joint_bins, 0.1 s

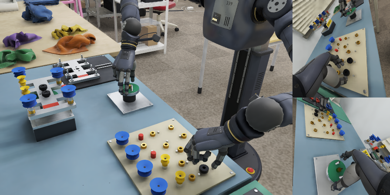R joints 104 23 -123 97 -106 30 -139, 558 -6 67, 0 -1 -100, 70 72 -1, 91, tips 15 -7 124, 24 99 125, 6 98 125, -10 40 65, -21 40 57. L joints 33 56 -18 75 89 -79 -58, 544 431 41, 0 0 -100, -58 82 0, 35, tips 15 -22 124, 24 -72 125, 6 -72 125, -10 -40 66, -21 -39 60. Torso joints 651. Base. Camera 934 791 547, -42 -74 -52, -87 49 1

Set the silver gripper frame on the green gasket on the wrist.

130 129 129 129 132 129 125 235 128 128 128 128 128 128 128 128 128 128 128 128 128 128 129 128 128 128 128 128 128 128 95 128 128 128 128 128 128 128 128 128 128 128 128 128 128 128 128 128 128 128
